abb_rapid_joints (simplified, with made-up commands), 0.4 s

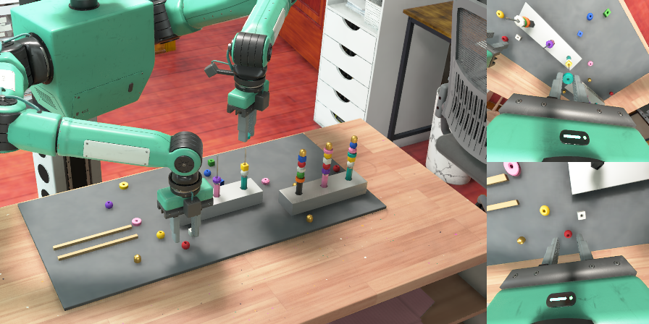R joints 102 32 -106 81 -78 82 -117, 684 -191 53, -1 0 -100, 28 96 0, 35. L joints 117 15 -107 77 -62 87 -106, 640 33 201, -1 0 -100, -28 96 0, 21. Torso joints 676. Camera 1613 -985 1035, -58 60 -54, 70 71 4
T_ROB_R: MoveAbsJ [101.7,31.8,-106.0,80.8,-78.3,82.0,-117.1], v10, fine, tool0;
T_ROB_R: g_MoveTo 35.3;
T_ROB_L: MoveAbsJ [117.1,15.4,-106.8,77.4,-62.4,87.4,-106.5], v10, fine, tool0;
T_ROB_L: g_MoveTo 21.2;
Set_torso [675.6];

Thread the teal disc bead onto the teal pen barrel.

T_ROB_R: MoveAbsJ [102.3,31.4,-107.1,80.7,-77.7,81.3,-117.1], v20, fine, tool0;
T_ROB_L: MoveAbsJ [117.1,15.7,-106.9,77.8,-62.6,87.1,-106.2], v10, fine, tool0;
T_ROB_L: g_MoveTo 19.0;
Set_torso [676.4];
